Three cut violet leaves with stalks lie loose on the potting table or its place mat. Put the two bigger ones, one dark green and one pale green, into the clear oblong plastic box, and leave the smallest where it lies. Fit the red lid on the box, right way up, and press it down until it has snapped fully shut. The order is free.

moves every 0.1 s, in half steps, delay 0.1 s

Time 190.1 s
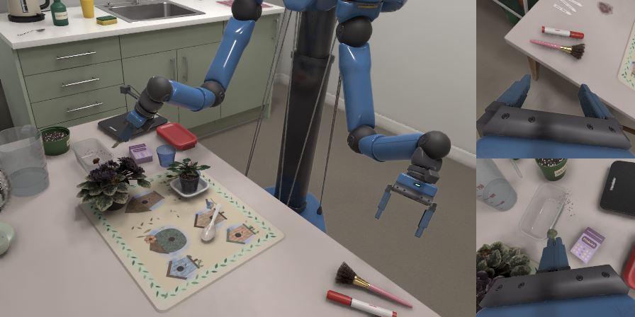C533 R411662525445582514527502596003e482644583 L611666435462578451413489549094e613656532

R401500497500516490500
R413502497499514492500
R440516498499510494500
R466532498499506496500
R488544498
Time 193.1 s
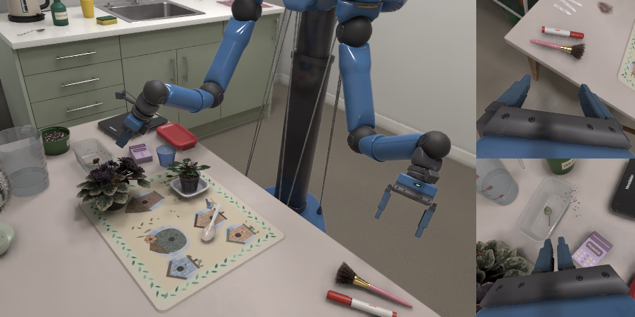C533 R413667526444583503514506599013e481646587 L611666435462578451413489549094e613656532

R610500507500468514500
R608500506499470516500
R608498508501472518500
R610498507501472518500
R608498506501472518500
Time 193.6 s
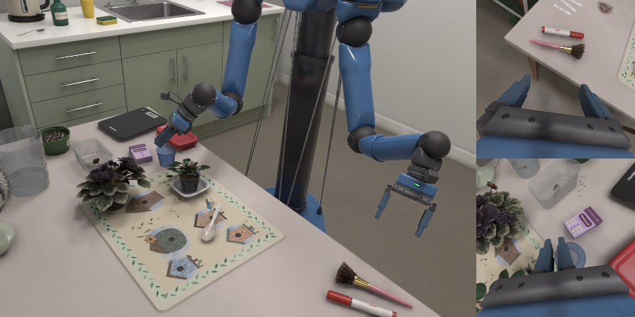C533 R443667528433573485485506599013e500661602 L610666435462578451413489549094e613656532

R605502506503472521500
R599508503503476521500
R577528491502482514500
R548548480501488508500
R522560475501494504500
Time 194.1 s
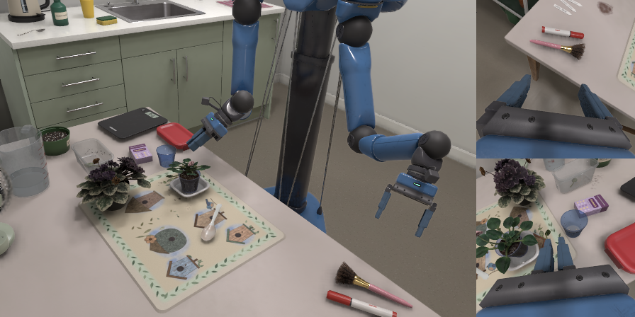C533 R468671527427562471463500593013e511667617 L611666435462578450413489549094e613656532

R508560475
R502548478
R501532484
R501516492
hold
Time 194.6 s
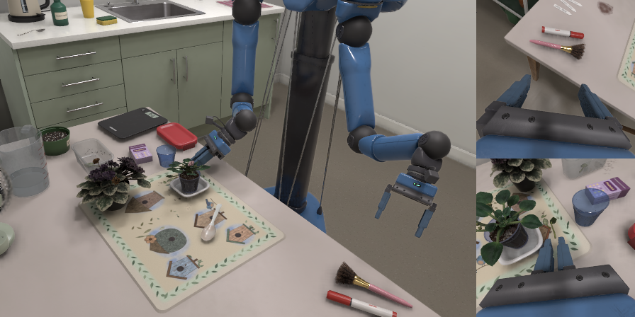C533 R470683522426561470462499592013e512667617 L611666435462578451413489549094e613656532

hold
R500500500
R498500500
R490502496500502500500
R483504493
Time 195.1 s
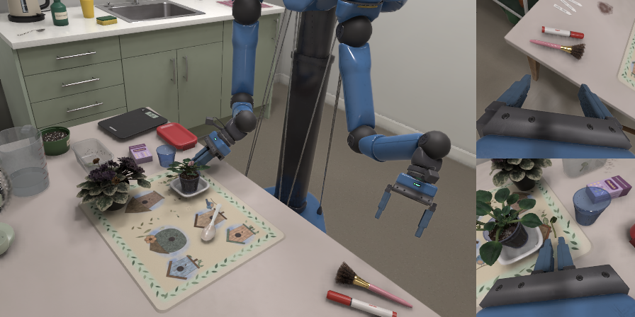C533 R470684521426561470462499592013e512667617 L611666435462578451413489549094e613656532

R473506489500504500500
R466508488500506500500
R468510488
R471510489500502500500
R483510493500502500500
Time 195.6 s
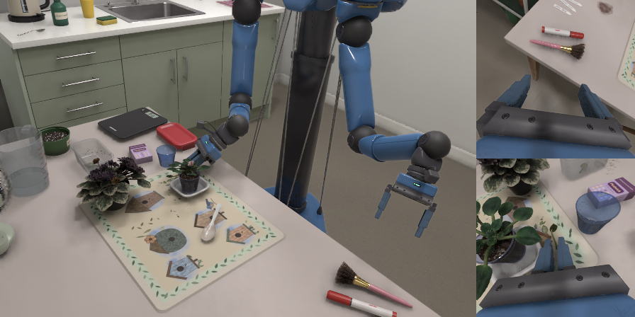C533 R462686518425561473465499594013e510666613 L610666435462578451413489549094e613656532

R492510497
hold
hold
R500502502500500500497
hold
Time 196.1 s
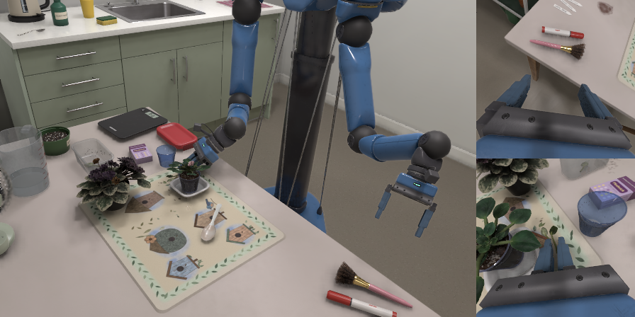C533 R461688517425561473466499594013e510665612 L611666435462578451413489549094e613656532

hold
R500502500500500500496
hold
R500502500500500500497
hold
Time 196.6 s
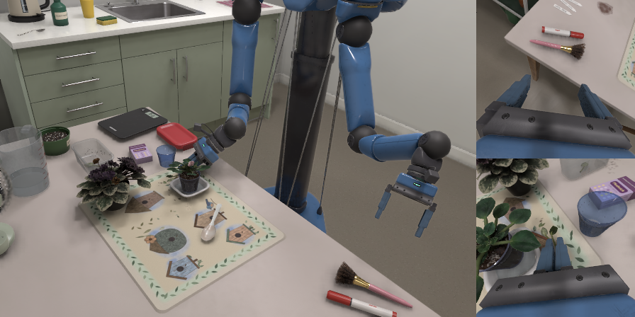C533 R461688517425560473466500594003e510665612 L611666435462578451413489549094e613656532

hold
hold
hold
R500502500500500498496
hold
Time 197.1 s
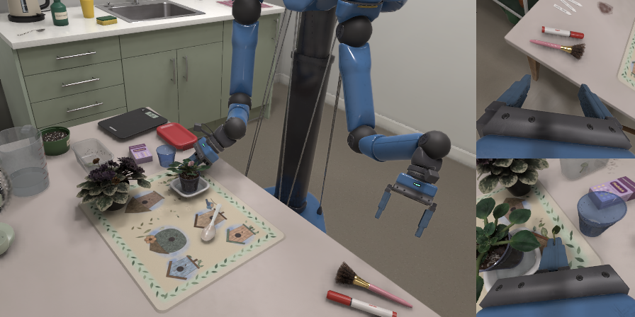C533 R461687518425560473466500594002e510665612 L611666435462578451413489549094e613656532

hold
R500502502500500500509
hold
hold
R500502500
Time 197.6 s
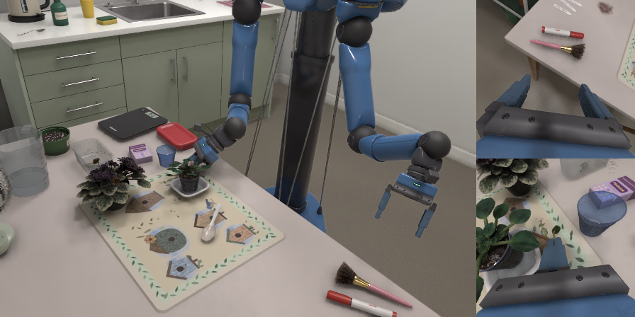C533 R461687518425560473466500594002e510665612 L611666435462578451413489549094e613656532

hold
hold
hold
hold
hold
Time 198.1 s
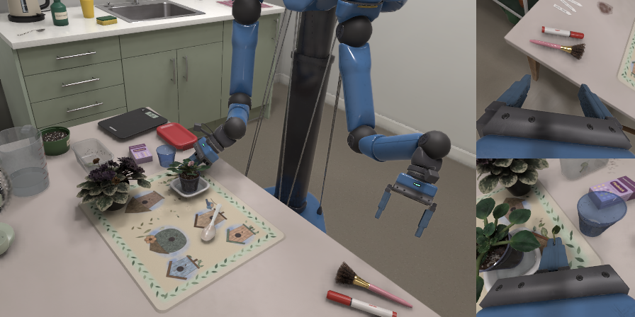C533 R461687518425560473466500594003e510665612 L611666435462578451413489549094e613656532

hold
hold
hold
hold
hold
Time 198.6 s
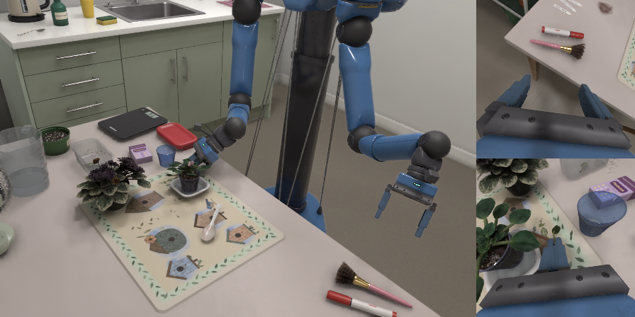C533 R461687518425560473466500594003e510665612 L611666435462578451413489549094e613656532

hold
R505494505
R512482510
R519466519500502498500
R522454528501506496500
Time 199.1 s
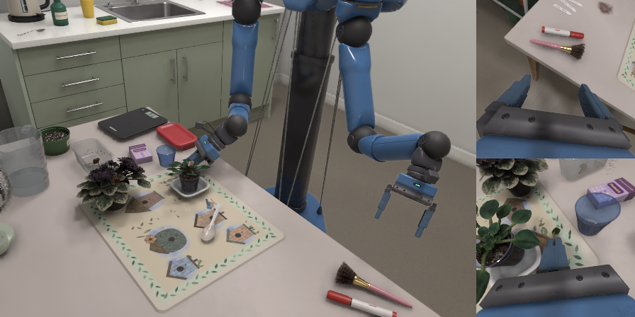C533 R462685519425561473466500594003e510666613 L610666435462578451413489549094e613656532

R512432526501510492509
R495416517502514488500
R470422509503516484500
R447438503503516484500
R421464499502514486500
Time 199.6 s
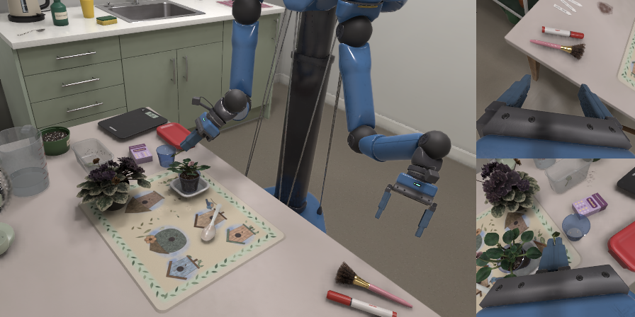C533 R461666524430569482477502597003e509664607 L611666435462578451413489549094e613656532

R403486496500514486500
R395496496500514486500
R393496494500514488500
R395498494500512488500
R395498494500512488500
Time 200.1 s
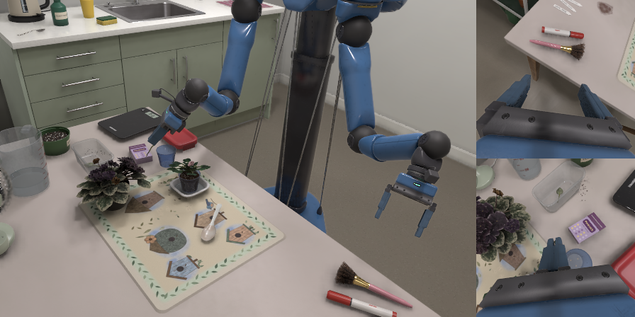C533 R433663523438578492490503599003e496656594 L610666435462578451413489549094e613656532

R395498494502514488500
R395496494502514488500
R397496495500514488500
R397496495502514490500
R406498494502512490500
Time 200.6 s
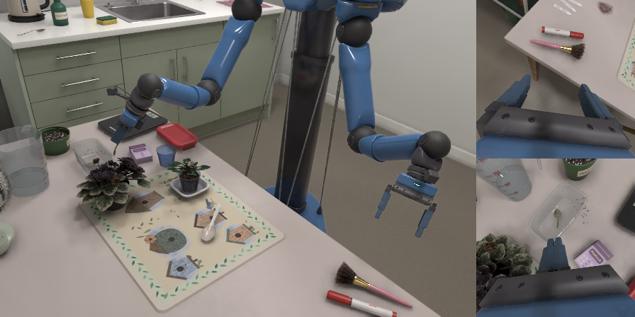C533 R405663521447585501504501600003e478643584 L610666435462578451413489549094e613656532

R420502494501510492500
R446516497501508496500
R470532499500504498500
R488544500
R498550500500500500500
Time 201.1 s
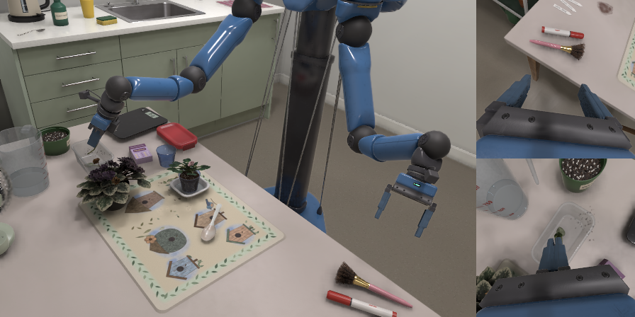C533 R388667521452588506511499599003e465629579 L610666435462578451413489549094e613656532

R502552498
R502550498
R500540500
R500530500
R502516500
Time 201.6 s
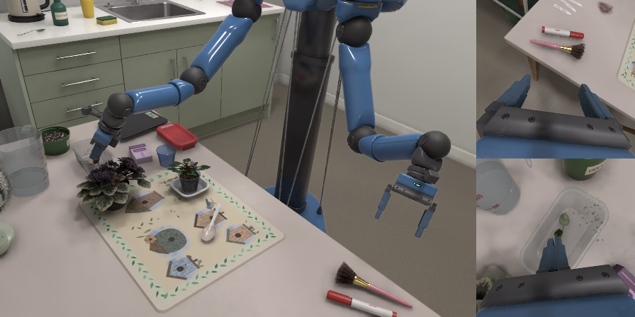C533 R388680521452588506512499599003e466630580 L610666435462578451413489549094e613656532

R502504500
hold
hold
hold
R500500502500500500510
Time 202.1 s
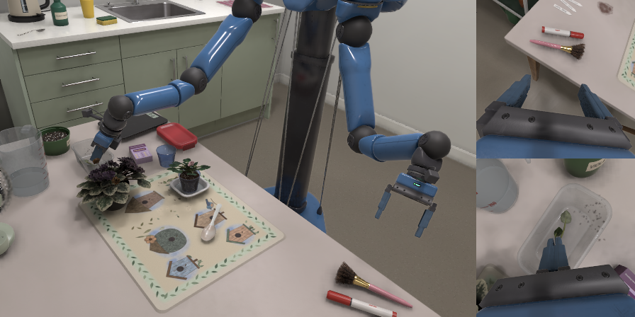C533 R389682521452588506511499599003e466631580 L611666435462578451413489549094e613656532

hold
hold
R500498500
hold
hold
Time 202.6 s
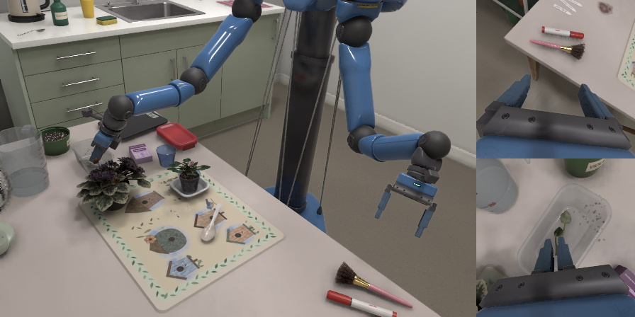C533 R388681521452588506511499599013e466631580 L611666435462578451413489549094e613656532

R500498500
R500486500
R500472500
R502452502498502500500
R507440507496504499504
